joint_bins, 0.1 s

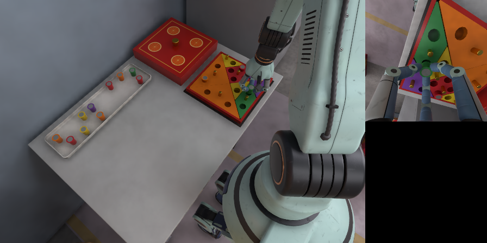R joints 56 32 127 20 18 -69, 192 -325 841, 0 0 -100, 99 -10 0, 19, tips 0 -18 145, 16 9 145, -15 9 145. Torso joints 285. Base. Camera 84 231 1514, 30 -37 -88, -79 -61 -1

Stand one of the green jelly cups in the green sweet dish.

128 130 127 129 127 127 9 128 128 128 128 128 128 128 128 128 128 128 128 128
